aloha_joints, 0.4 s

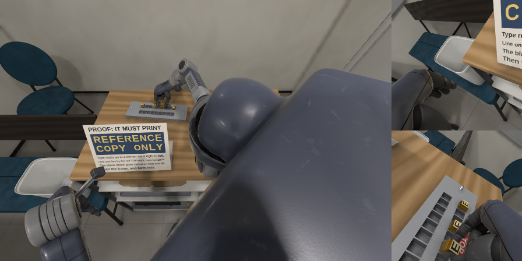R joints 64 49 -29 48 64 -81 -67, 502 -516 42, 6 15 -99, 91 40 12, 5, tips 16 33 125, 15 62 125, 6 44 68, -10 42 60, -22 40 54. L joints -34 17 -6 109 -21 -95 33, 428 4 97, 0 0 -100, -100 0 0, 96, tips 15 12 123, 21 -106 124, 4 -106 125, -13 -107 122, -28 -104 102. Torso joints 587. Base. Head -62 54. Camera 67 -67 639, 27 -52 -81, -88 -47 0
[-0.590, 0.297, -0.109, 1.895, -0.370, -1.665, 0.568, 1.00, 0.015, 0.012, 0.123, 0.021, -0.106, 0.124, 0.004, -0.106, 0.125, -0.013, -0.107, 0.122, -0.028, -0.104, 0.102, 1.113, 0.860, -0.507, 0.835, 1.121, -1.416, -1.173, 0.05, 0.016, 0.033, 0.125, 0.015, 0.062, 0.125, 0.006, 0.044, 0.068, -0.010, 0.042, 0.060, -0.022, 0.040, 0.054, 0.587, 0.000, 0.000, 0.000, -1.083, 0.943]

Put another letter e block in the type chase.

[-0.591, 0.296, -0.110, 1.895, -0.370, -1.665, 0.569, 1.00, 0.015, 0.012, 0.123, 0.021, -0.106, 0.124, 0.004, -0.106, 0.125, -0.013, -0.107, 0.122, -0.028, -0.104, 0.102, 1.090, 0.861, -0.562, 0.884, 1.024, -1.396, -1.094, 0.00, 0.017, 0.038, 0.123, 0.016, 0.057, 0.124, 0.006, 0.043, 0.068, -0.010, 0.041, 0.060, -0.022, 0.040, 0.054, 0.587, 0.000, 0.000, 0.000, -1.081, 0.942]
